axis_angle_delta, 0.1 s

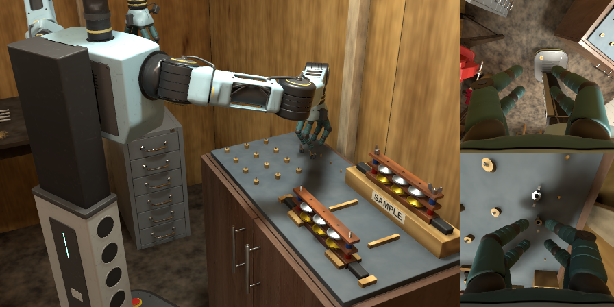R 530 -362 81, 0 0 -100, 91 -41 0, 22, tips 18 -19 131, 19 19 131, -19 19 131, -19 -19 131. L 362 174 332, 0 0 -100, 0 -100 0, 40, tips 18 28 131, 19 -28 131, -19 -28 131, -19 28 131. Base. Camera -786 -1003 831, 71 52 -48, 58 -81 -2

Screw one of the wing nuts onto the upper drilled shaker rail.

right position: 0.1 -0.3 -1.0; rotation: 0.01 -0.18 0.98 1.5; gripper: 2.3; thumb: 0.0 0.0 0.0; index: 0.0 0.0 0.0; middle: 0.0 0.0 0.0; ring: 0.0 0.0 0.0
left position: 0.0 0.0 0.0; rotation: -0.45 0.89 0.00 0.1; index: 0.0 0.0 0.0; middle: 0.0 0.0 0.0; ring: 0.0 0.1 0.0
base: 0.0 0.0 0.0
